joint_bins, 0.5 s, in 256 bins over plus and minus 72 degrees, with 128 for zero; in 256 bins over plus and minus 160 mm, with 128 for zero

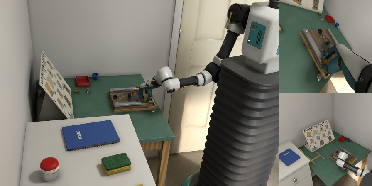R joints 7 3 85 -32 -81 75, 431 -351 61, 1 0 -100, 30 -95 0, 16, tips 14 31 124, 23 60 125, 6 64 125, -10 41 57, -22 41 51. Torso joints 453. Base. Camera 1251 977 978, -44 -75 -49, -88 48 6

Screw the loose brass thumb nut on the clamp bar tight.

137 126 117 124 112 153 0 129 129 128 129 129 129 128 127 128 128 129 127 128 128 128 128 128 128 128
